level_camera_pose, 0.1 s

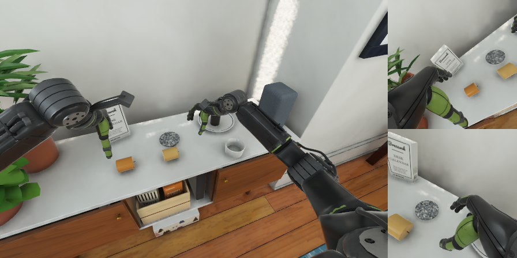R 8 483 551, -34 94 -6, -46 -11 88, 74, tips 15 2 124, 23 92 126, 6 92 125, -10 41 66, -22 39 59. L -246 363 349, 0 100 0, 35 0 -94, 96, tips 15 12 123, 21 -106 124, 4 -106 125, -13 -107 122, -28 -104 102. Camera 593, 0 68 74, 100 0 0
R502621388466594494454489588074t500500500i500500500m500500500r500500500l500500500 L439591337500600500535500406096t500500500i500500500m500500500r500500500l500500500

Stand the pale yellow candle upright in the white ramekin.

R496623380446582482461495592075l500500499
